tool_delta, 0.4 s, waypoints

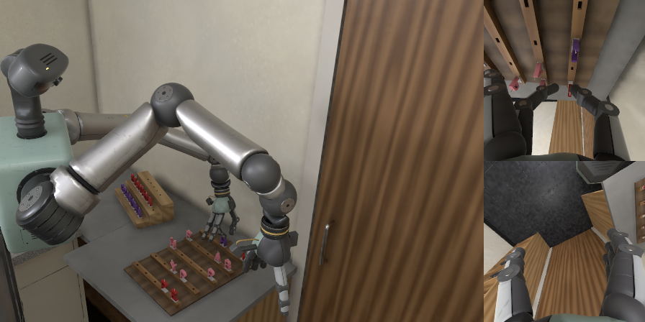R 98 709 781, 0 100 0, -40 0 92, 126, tips 0 -75 145, 23 74 147, 0 74 147, -23 74 147. L 0 1031 1415, 17 94 -30, 76 7 65, 17, tips 0 18 145, 23 -98 133, 0 -16 146, -23 -98 133. Base. Camera 2006, 2 45 89, 100 -5 0

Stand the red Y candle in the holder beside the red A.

R500499500500500500500 L439519540498493497501t500501500i500495495r500496496 B500500500
